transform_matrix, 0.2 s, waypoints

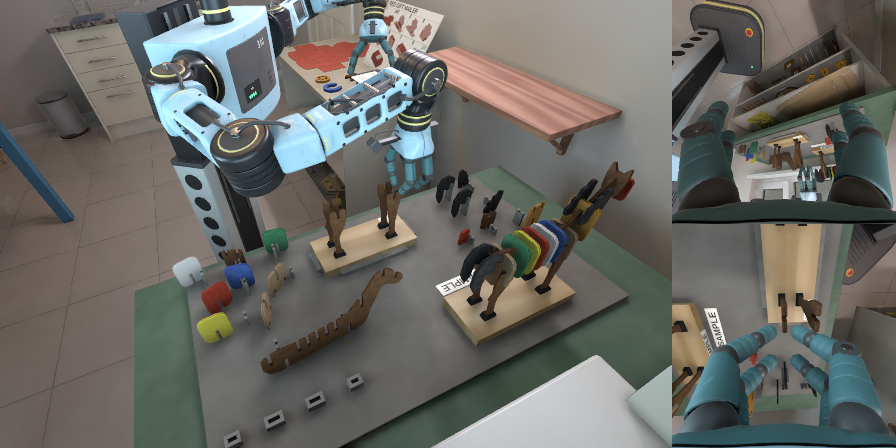R 522 -173 983, -3 4 -100, -65 76 5, 14, tips 19 -15 131, 19 15 131, -19 15 131, -19 -15 131. L 341 304 1035, 6 -42 -91, 99 14 0, 112, tips 19 66 131, 19 -66 131, -19 -66 131, -19 66 131. Base. Camera 583 -768 1419, -26 68 -68, 95 29 -7
right matrix: -0.762 -0.647 -0.031 0.522 -0.647 0.761 0.035 -0.173 0.001 0.047 -0.999 0.983; gripper: 0.014; thumb: 0.019 -0.015 0.131; index: 0.019 0.015 0.131; middle: -0.019 0.015 0.131; ring: -0.019 -0.015 0.131
left matrix: -0.128 0.990 0.059 0.341 0.898 0.141 -0.417 0.304 -0.421 0.000 -0.907 1.035; gripper: 0.112; thumb: 0.019 0.066 0.131; index: 0.019 -0.066 0.131; middle: -0.019 -0.066 0.131; ring: -0.019 0.066 0.131
base: 0.000 0.000 0.000

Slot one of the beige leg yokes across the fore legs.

right matrix: -0.762 -0.647 -0.032 0.522 -0.647 0.761 0.034 -0.173 0.002 0.046 -0.999 1.023; index: 0.019 0.016 0.131; middle: -0.019 0.015 0.130; ring: -0.019 -0.015 0.130
left matrix: -0.128 0.990 0.060 0.341 0.898 0.141 -0.418 0.304 -0.422 0.000 -0.907 1.035
